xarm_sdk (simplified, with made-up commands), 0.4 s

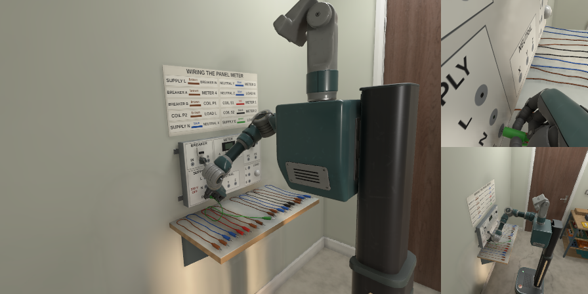R 599 -18 76, 62 18 -76, 6 -98 -19, 0, tips 15 36 105, 18 58 109, 6 46 63, -10 44 55, -22 42 51. Base. Camera -235 580 474, 76 -63 -15, -64 -76 -6
arm.set_servo_cartesian([598.8, -18.3, 75.6, -166.3, -38.4, -5.2])
arm.set_gripper_position(3)
arm.move_thumb(14.9, 36.4, 104.8)
arm.move_index(18.2, 57.9, 108.9)
arm.move_middle(6.3, 45.6, 62.6)
arm.move_ring(-10.3, 43.7, 55.3)
arm.move_little(-22.0, 41.7, 50.7)
base.move(0.0, 0.0, 0.0)

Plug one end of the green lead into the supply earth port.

arm.set_servo_cartesian([614.6, -16.8, 78.4, -166.1, -39.0, -5.0])
arm.set_gripper_position(0)
arm.move_thumb(21.2, 58.5, 90.4)
arm.move_index(23.8, 33.8, 90.9)
arm.move_middle(6.3, 45.6, 62.7)
arm.move_ring(-10.4, 43.9, 55.1)
arm.move_little(-21.8, 42.2, 50.4)
base.move(0.1, 0.0, 0.0)
